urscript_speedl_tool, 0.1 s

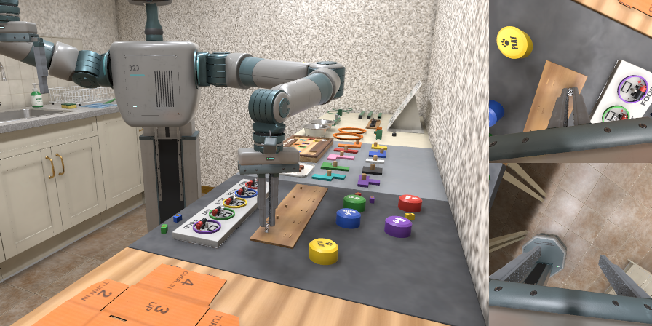R -601 71 975, 0 100 0, -100 0 0, 128. L 51 351 760, 0 100 0, -99 0 -12, 10. Base. Camera 387, 0 27 96, 100 0 0

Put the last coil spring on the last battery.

speedl(in_tool([0.000, 0.000, 0.000, 0.00, 0.00, 0.00]), a=5) # right
rq_move(0) # right
speedl(in_tool([0.002, -0.003, -0.088, 0.00, 0.00, 0.00]), a=5) # left
rq_move(255) # left
set_base([0.000, 0.000, 0.00])
